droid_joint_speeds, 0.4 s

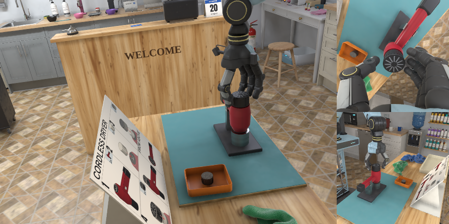R joints -4 30 -15 104 9 49 125, 699 -85 210, -2 0 -100, -77 -64 2, 75, tips 0 -48 176, 30 44 178, 0 51 178, -30 46 178. Torso joints 575. Camera 861 810 634, 8 -88 -46, -99 -3 -10

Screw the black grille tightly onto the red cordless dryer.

[0.12, -0.02, 0.16, 0.01, -0.11, -0.02, -0.53, 0.53, 0.000, 0.000, 0.000, 0.000, 0.003, 0.000, 0.000, -0.009, -0.001, 0.000, 0.000, 0.000, -0.001]
